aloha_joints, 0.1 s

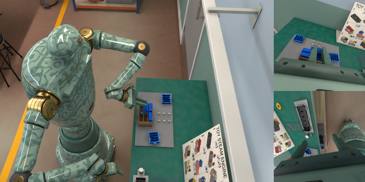R joints 20 75 -25 123 96 -82 -51, 404 -341 961, 27 21 -94, -88 -34 -33, 85. L joints 93 13 -119 124 88 -145 13, 440 94 994, 80 28 -52, 32 -95 -1, 15. Torso joints 369. Base. Camera 641 -751 2234, -17 59 -79, 96 29 1
[1.624, 0.219, -2.072, 2.169, 1.537, -2.526, 0.221, 0.14, 0.353, 1.313, -0.438, 2.143, 1.680, -1.433, -0.882, 0.77, 0.369, 0.000, 0.000, 0.000]

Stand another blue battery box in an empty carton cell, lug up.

[1.553, 0.163, -2.165, 2.121, 1.381, -2.545, 0.237, 0.09, 0.352, 1.314, -0.438, 2.144, 1.680, -1.431, -0.882, 0.77, 0.369, 0.000, 0.000, 0.000]
